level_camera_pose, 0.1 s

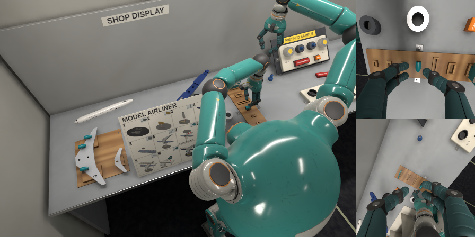R 401 615 874, 1 100 0, 79 -1 -61, 25, tips 0 -22 146, 12 20 146, -12 20 147. L 339 834 740, 2 100 -5, -33 5 94, 28, tips 0 23 146, 12 -22 147, -12 -22 146. Base. Camera 930, -3 80 60, 100 3 0
R600654468501600500579499439025t500500500i500500500m500500500 L585709435502600495467505594028t500500500i500500500m500500500 B500500500

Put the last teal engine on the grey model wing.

R601655469501600500569499428026 L587712437502600495467505594028m500501500
